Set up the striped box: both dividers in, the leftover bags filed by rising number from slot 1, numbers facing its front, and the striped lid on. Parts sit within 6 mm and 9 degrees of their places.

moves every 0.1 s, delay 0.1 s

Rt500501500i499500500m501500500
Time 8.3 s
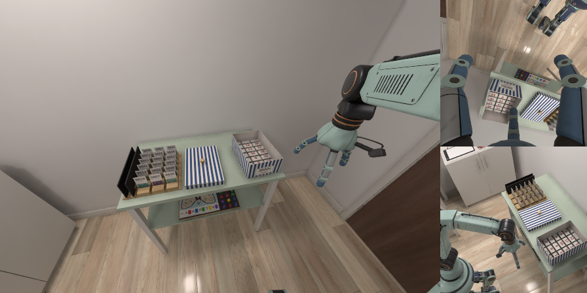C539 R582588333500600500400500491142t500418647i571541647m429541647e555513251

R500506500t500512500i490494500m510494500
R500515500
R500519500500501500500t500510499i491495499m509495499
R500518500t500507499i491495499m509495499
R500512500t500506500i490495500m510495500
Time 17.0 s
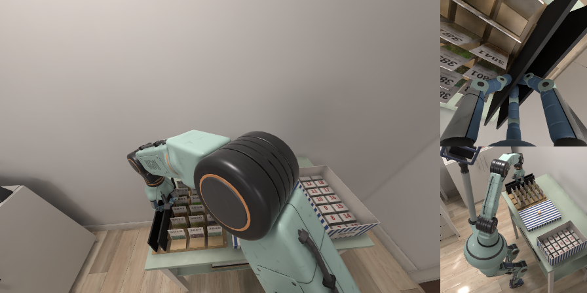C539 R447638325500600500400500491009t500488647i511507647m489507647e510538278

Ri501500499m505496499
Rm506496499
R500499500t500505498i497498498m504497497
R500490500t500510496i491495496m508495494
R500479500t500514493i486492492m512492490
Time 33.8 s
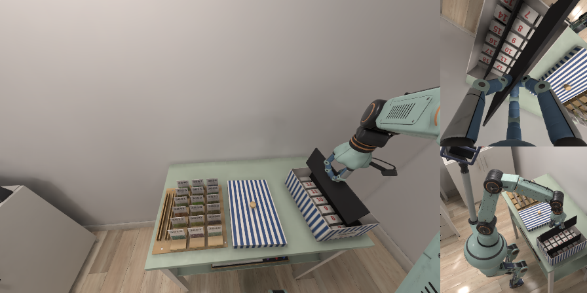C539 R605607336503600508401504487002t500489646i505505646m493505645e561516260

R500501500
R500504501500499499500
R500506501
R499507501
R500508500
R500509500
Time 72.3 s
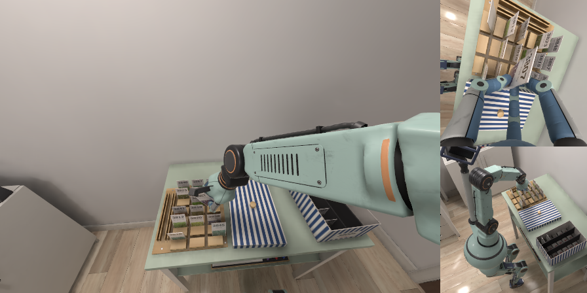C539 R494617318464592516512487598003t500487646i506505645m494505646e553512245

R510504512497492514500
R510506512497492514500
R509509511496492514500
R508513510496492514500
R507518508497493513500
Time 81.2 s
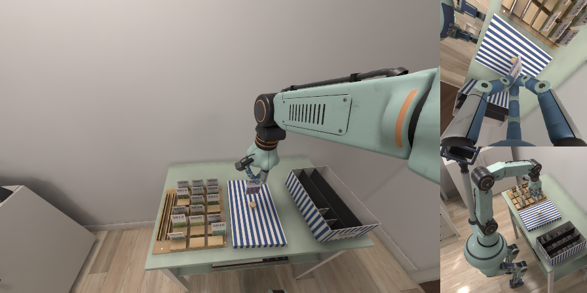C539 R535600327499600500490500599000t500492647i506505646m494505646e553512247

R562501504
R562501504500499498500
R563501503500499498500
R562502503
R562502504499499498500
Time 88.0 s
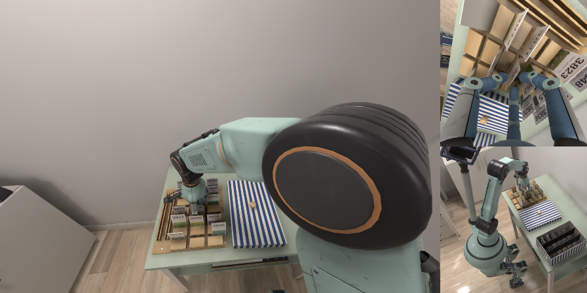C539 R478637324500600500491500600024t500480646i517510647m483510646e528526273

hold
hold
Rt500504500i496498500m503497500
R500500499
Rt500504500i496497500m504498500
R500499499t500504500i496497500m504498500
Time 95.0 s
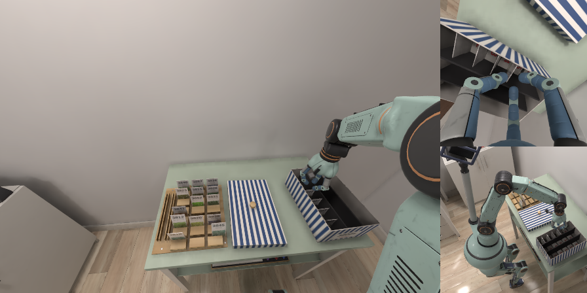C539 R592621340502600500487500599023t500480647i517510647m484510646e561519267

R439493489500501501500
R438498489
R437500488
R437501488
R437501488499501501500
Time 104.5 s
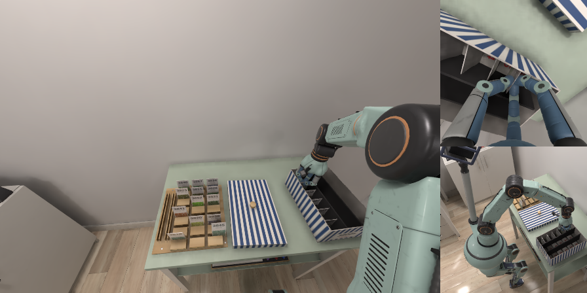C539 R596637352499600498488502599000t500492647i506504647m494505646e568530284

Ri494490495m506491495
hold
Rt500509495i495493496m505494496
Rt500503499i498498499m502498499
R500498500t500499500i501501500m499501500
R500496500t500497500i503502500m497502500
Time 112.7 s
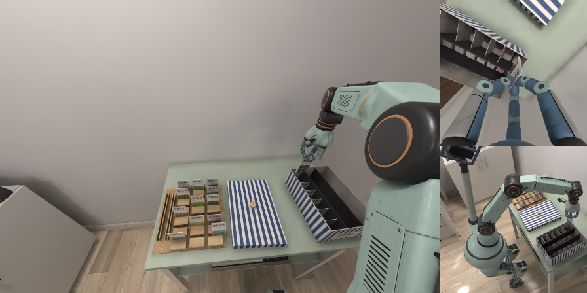C539 R595610362500600498487502599000t500493647i506505646m494505646e567529283

R499526500
R500531500
R500534500
R500534500
R500532500
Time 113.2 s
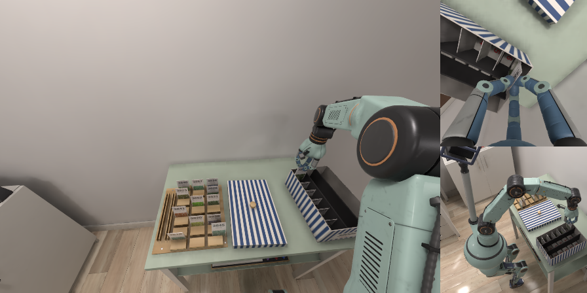C539 R595626362501600498486502599000t500493647i506505646m494505646e568531286

R500525500
R500517500
R500510500
R500507499
R500504500
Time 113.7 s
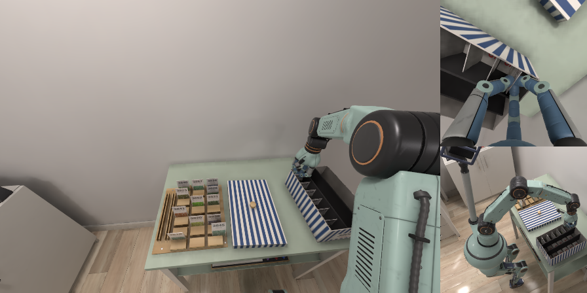C539 R595636362501600498486502599000t500493647i506505646m494505646e569535290

R500502500
hold
hold
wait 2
R500499500t500505498i495495497m505496497
R500498500t500501500i499500500m501500500
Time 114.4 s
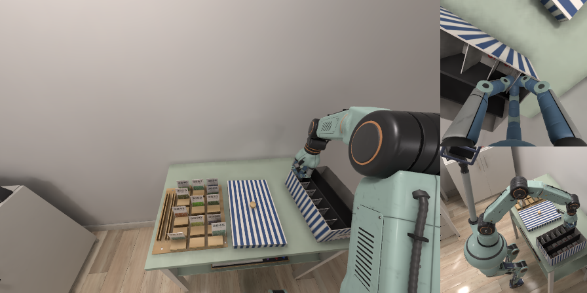C539 R595637362501600498486502599000t500493647i506505646m494505646e569535290

R500496500t500498500i502501500m498501500
R500493500t500496499i503502499m496502499
R500487500t500489499i509504499m491504499
R499479500t500488499i510504500
R493469497t500492500m493503501
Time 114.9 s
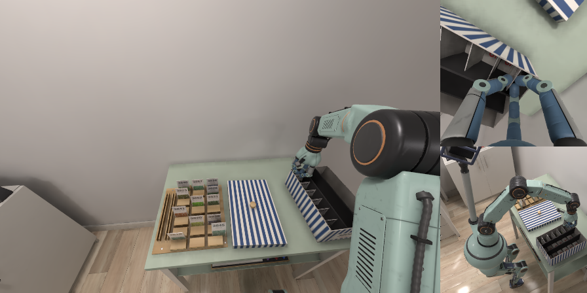C539 R595632362501600498486502599013t500484647i511508646m488508646e568533288

R484462493t500498500
R468469485i502500500
R453483478m499500500
R445493474
R443498473500501501500
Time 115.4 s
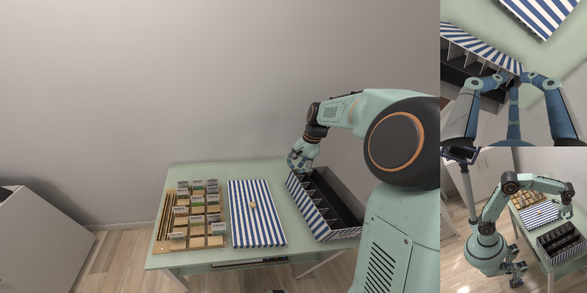C539 R579618354501600499487501599024t500480647i517510646m483510647e559523275

R444500474
R444500474
R444500474500501501500
R444500474
R443500474
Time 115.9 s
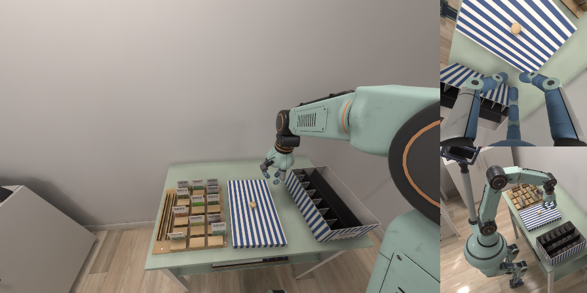C539 R548618340501600500488501599024t500480647i517510646m483510647e551516262

R444500474499501501500
R443500474
R443501474500501501500
R443501474
R443500474500501501500
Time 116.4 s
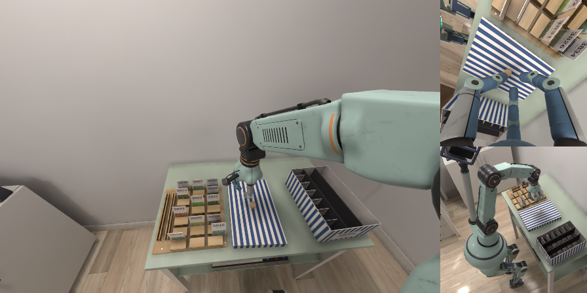C539 R521618327501600500489501599024t500480647i517510646m483510647e549514256

R443500474
R443501473
R443501474
R442501474500501502500
R443503474
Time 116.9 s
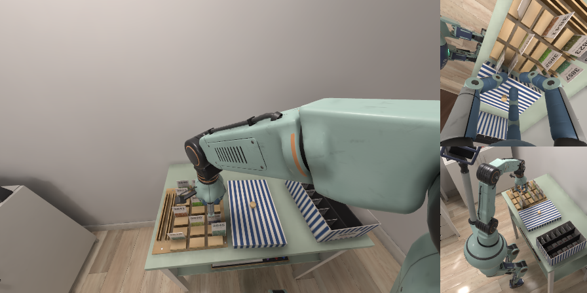C539 R491618312501600500490500600024t500480647i517510646m483510647e543515257

R444508475
R452521479
R463534484
R479538491
R493533497
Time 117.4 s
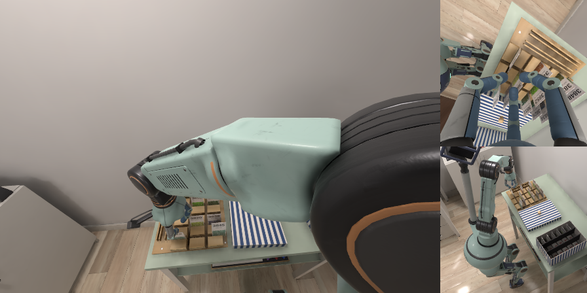C539 R464628299501600500491500600024t500480647i517510646m483510647e526521263

R499522499
R500513500
R500506500
R500503500
R500502500
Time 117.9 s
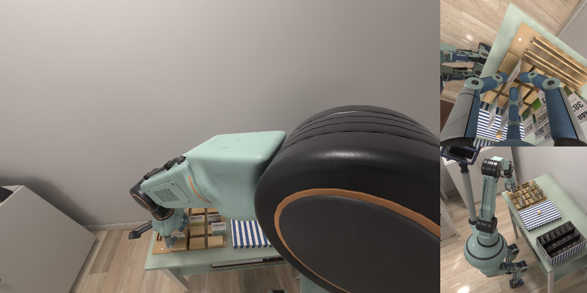C539 R463637299500600500491500600024t500480647i517510646m483510647e524523265

hold
hold
hold
R500499501t500506500i496498500m504497500
R500499502
R500500502t500506500i496498500m504497500
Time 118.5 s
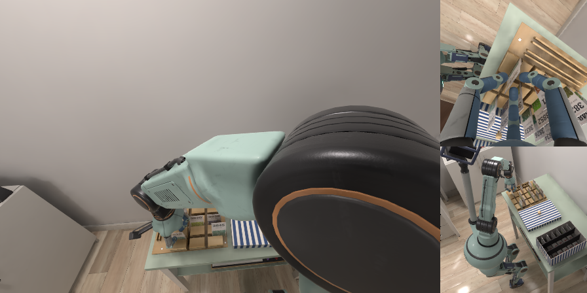C539 R463638299500600500491500600022t500481647i517510647m483510647e523523265

R500500502t500506500i496497500m505498500
R499499502t500506500i496497500m505498500
R499499503t500506500i496497500m505498500
Rt500506500i495498500m505497500
Rt500501500i499500500m505497500
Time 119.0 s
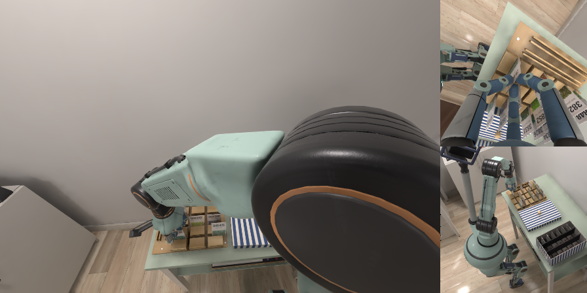C539 R462637300500600500491500600007t500491647i511506647m490506647e523523265

Rt500500499m505496499
R500499501t500505497i496497497m503496497
R500490501t500510496i492494496m506495495
R500479500t500513494i489493493m509493493
R500464499i490493494m510492493
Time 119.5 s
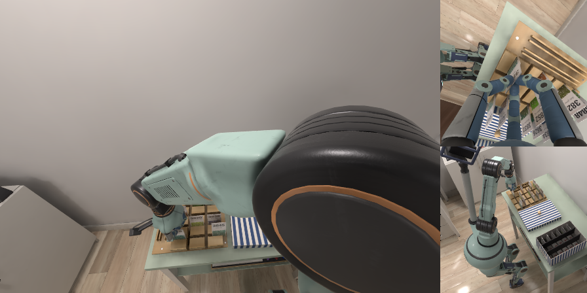C539 R463634301500600500491500600001t500493647i507506646m494506647e525522264

R500452500
R503444500i492492495
R508442501
R526453502
R545467504
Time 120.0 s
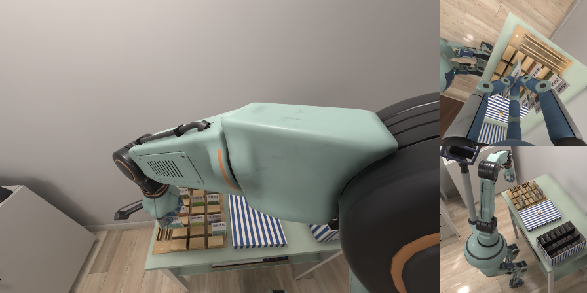C539 R465607301499600501491499600000t500493647i507506646m494506646e538516256

R558482504
R562493504499500499500
R564499505
R563501505
R564500505500499499500
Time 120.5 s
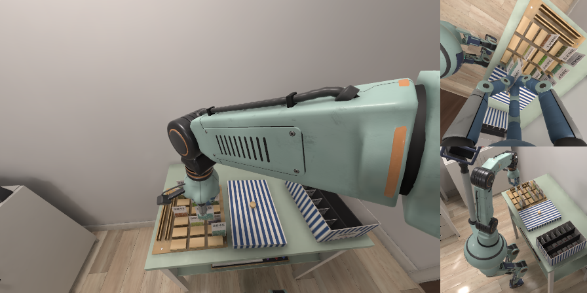C539 R497600303499600499491500600000t500493647i507506646m494506646e556511242

R563500504
R563501504m509491494
R563501505
R564501505500499498500
R564501505
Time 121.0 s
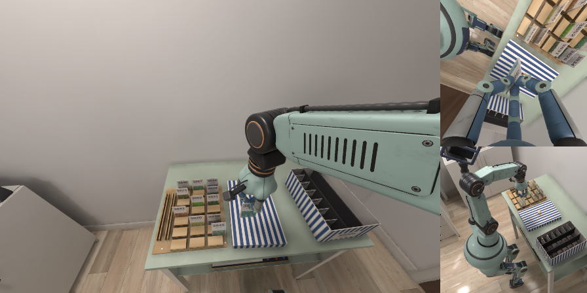C539 R531600306499600499490501599000t500493647i507506646m494505646e558510227

R564501505
R564501505500500499500
R564501505500499499500t499511494i492492494m508491494
R565501506
R565501505
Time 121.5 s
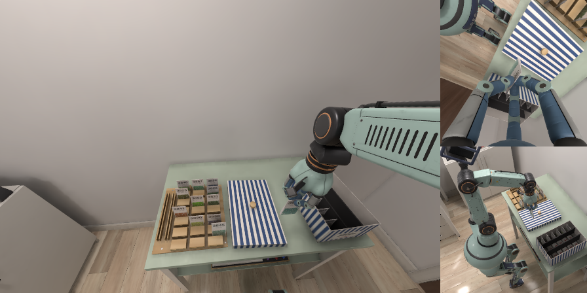C539 R561600308498600499489501599000t500493647i507506646m494505647e550510227

R565501505499500498500
R565501505499499498500
R565502505
R563504504
R561507504
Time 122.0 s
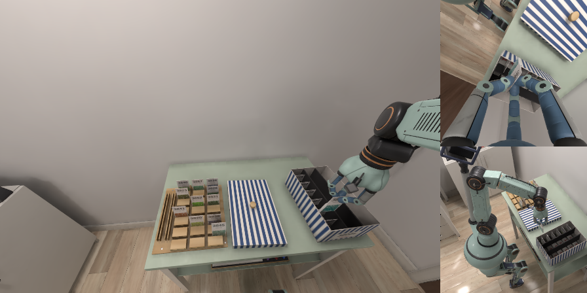C539 R599600311499600498487502599000t500493647i506505646m494505647e553512246

R548513503
R534516503t499511494i493492495
R519514502
R508510501
R502507500
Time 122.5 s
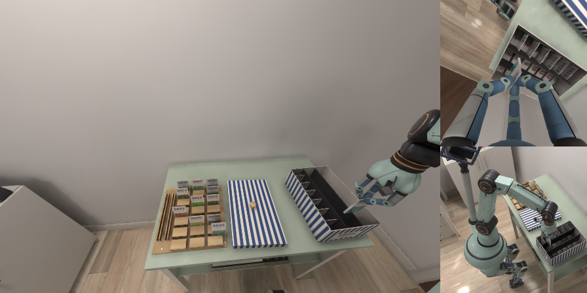C539 R617607312499600498487502599000t500493647i507505646m494505646e561514255

R500504500
R500502500
hold
hold
hold
R499503499499499500500
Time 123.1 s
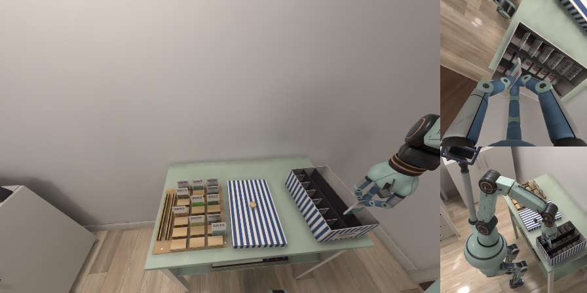C539 R618608312500600498487502599000t500493647i507505646m494505646e562514255

R499507499t499512494i494492495m507491494
R499511500499499500500
R498516500499499500500
R499521500499499500500
R500525500t499512494
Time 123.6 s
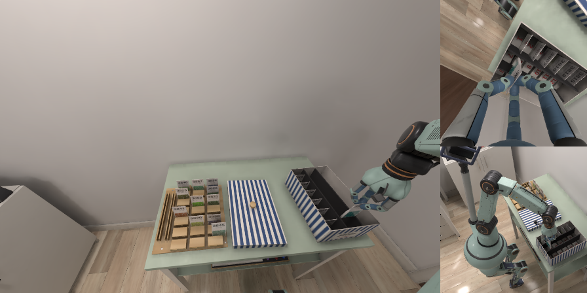C539 R617614312500600496486504599000t500493647i507505646m494505646e563515257

R500530500t499512494m507491495
R500532500t499512494
R500530500t499512494
R500527500t499512493m507491494
R500522499t499512493
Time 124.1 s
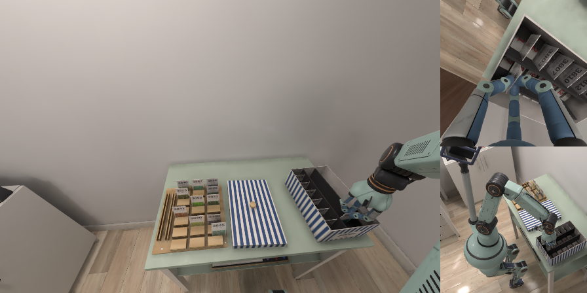C539 R617631312500600496485504599000t500493647i507505646m494505647e568518264

R500518499t499512493
R500512500t499512494m507491495
R500507501t499512494i495492496
R499504500t499512494
Rt499512493
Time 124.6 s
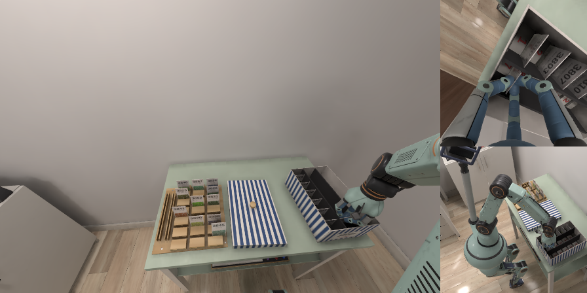C539 R617637312500600496485504599000t500493647i507505646m494505647e570520266

R500501500t499512493
Rt499512493
Rt499512494
Rt499512494
Rt499509495i496494497m505493496
R500499500t500503498i499498499m502498499
R500498500t500499500i501501500m499501500
R500496500t500497500i503502500m497502500
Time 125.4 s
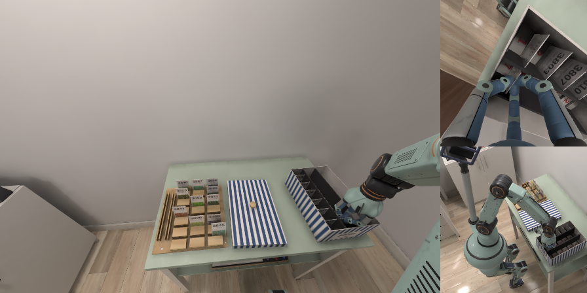C539 R617637312500600496485504599001t500492647i507506646m494505647e571520266

R500493500t500496500i504502500m495502500
R500487500t500487499i512506500m488505500
R499478500t500490499i509504500m491504500
R492467500i505502500m494502500
R482461500t500499500
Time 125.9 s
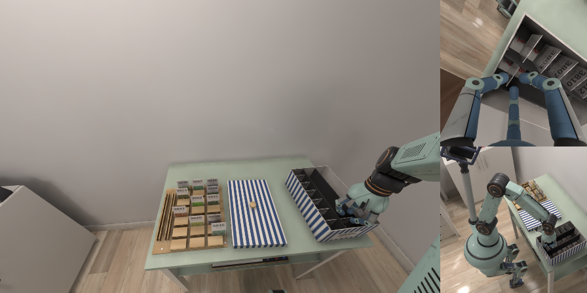C539 R616627312500600496485504599024t500480647i517511646m483510647e566517261

R463469501
R446483501500501501500
R437493501
R435498501
R435500501500501501500
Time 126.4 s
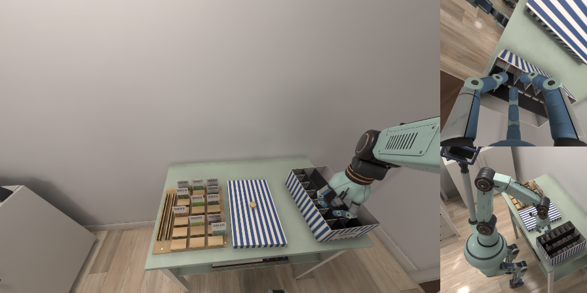C539 R588618312501600496486504599024t500480647i517511646m483510647e554512248

R436501501501501501500
R435501501501501501500
R434501501
R435501501501501501500
R435501501
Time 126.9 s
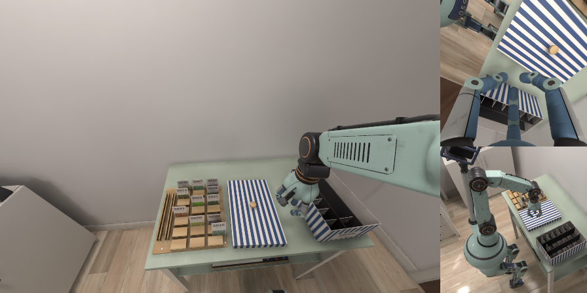C539 R554618313501600498488502599024t500480647i517511646m483510647e553511240

R434501501500501502500
R435501501500501502500
R435500501501502502500
R435501501
R434501501
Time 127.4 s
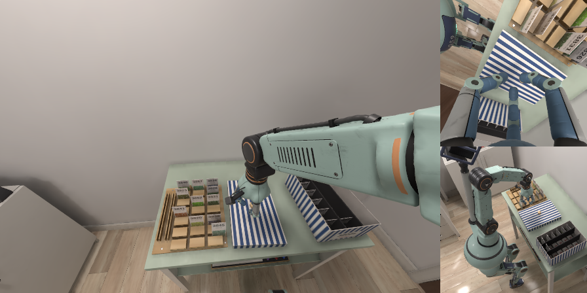C539 R523618313501600499490501600024t500480647i517511646m483510647e553511244

R435502502500501501500
R434503502
R435507501
R443519500
R453531501
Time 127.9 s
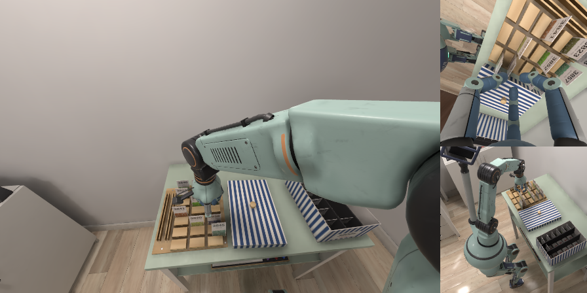C539 R486622313501600499491501600024t500480647i517511646m483510647e539517260

R472537501501500501500
R489535500
R498526499
R500515500
R500507500
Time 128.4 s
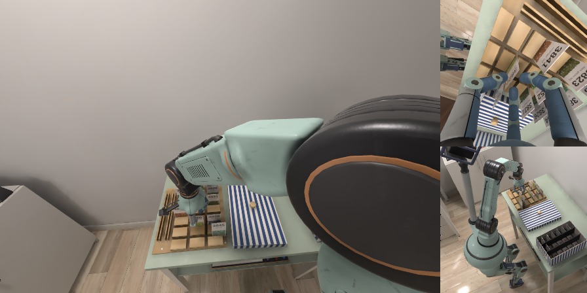C539 R478636313501600500491500600024t500480647i517511646m483510647e531522267

R500503500
hold
R500501500
hold
hold
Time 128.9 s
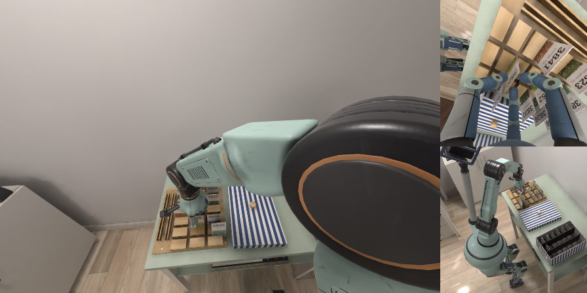C539 R478637313500600500491500600024t500480647i517511646m483510647e530522268

Rt500505500i497498501m505497500
hold
R500499499t500506500i497497500m505497500
Rt500505500i495497500m505497500
Rt500505500i495497500m505497500
Rt500506500i495497500m505497500
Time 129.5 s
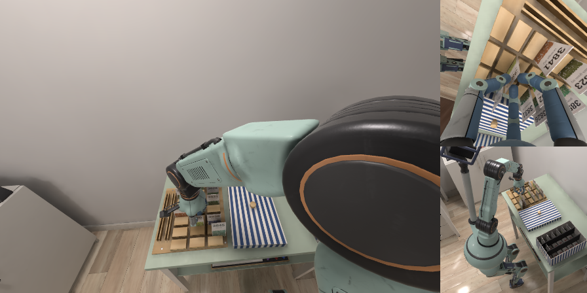C539 R478637313500600500491500600011t500487647i513507647m489506647e530522268

Rt500505500i495497500m505497500
Rt500501500i495497500m501499500
Ri495497499
R500499500t500504498i497498498m505497497
R500490500t500509496i495496496m509494495
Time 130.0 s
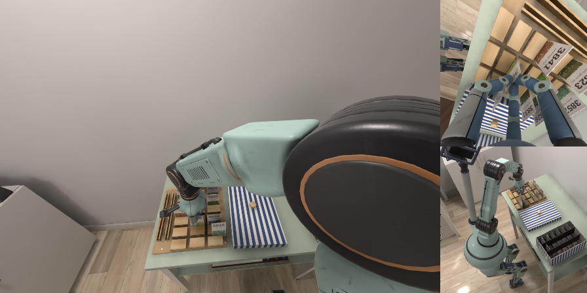C539 R478637313500600500491500600003t500490648i507505648m492505648e530522268

R500477500t500512495i491494494m513492493
R500461500t500511494i490493493
R501449500m511492493
R505442500t500510495
R513442501
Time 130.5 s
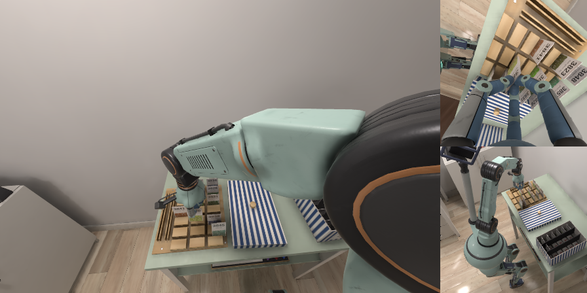C539 R479618313500600501491499600000t500492647i506505646m495505647e538517260

R533455502
R552473504
R563486504499500500500
R565495504i490493493m509491493
R565500505499499499500
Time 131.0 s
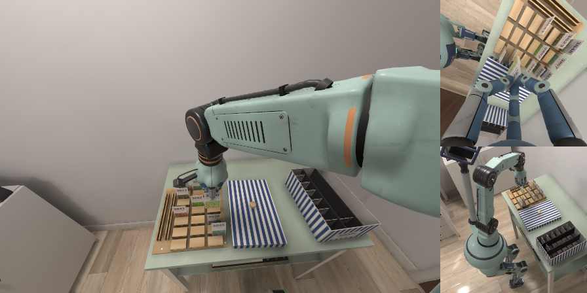C539 R502601315499600500491500600000t500492647i506505646m495504647e552512246

R566501505
R567501505
R567501505500499499500
R566501505
R567501505500499498500
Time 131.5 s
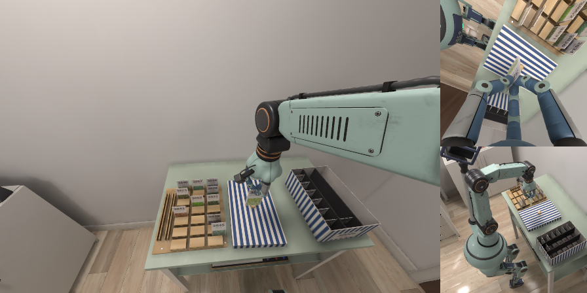C539 R534600317498600499490501599000t500492647i506504646m494504647e555511238

R567502504
R567502504
R567501505499499499500
R567501505
R568502505
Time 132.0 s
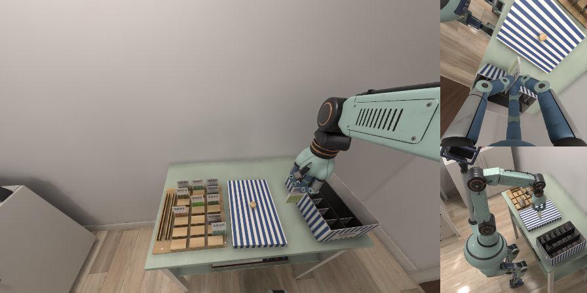C539 R569600319498600499488501599000t500492647i506504646m494504647e552511240

R567502504500499498500
R567504504m511493493
R564507504
R554512504
R539516502
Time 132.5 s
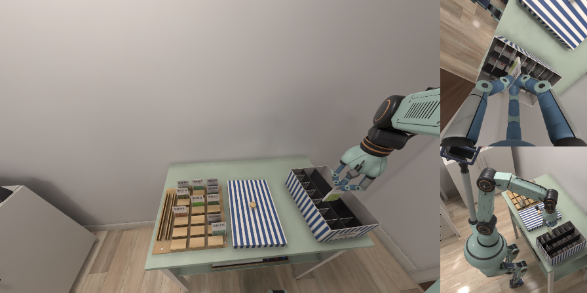C539 R604601322499600498487502599000t500492647i506504646m495504647e559514254

R522515501
R510511501
R503507500
R501505500
hold
